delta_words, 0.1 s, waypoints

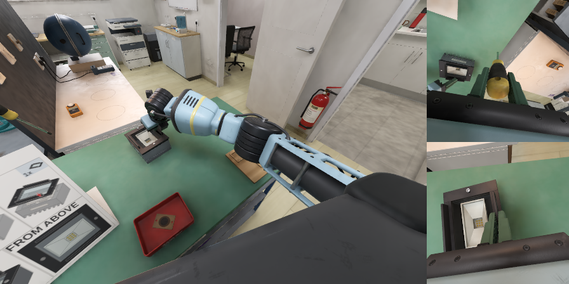R -252 411 475, -42 82 40, 69 -1 73, 4. L -555 181 302, 0 94 33, -83 -18 53, 33. Base. Head -18 47. Camera 499, 0 73 69, 100 0 0

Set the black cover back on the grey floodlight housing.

R left 2 down 1 tipnear 1 close 4 L right 1 tipnear 1 ccw 1 close 33 B500500500 E501500
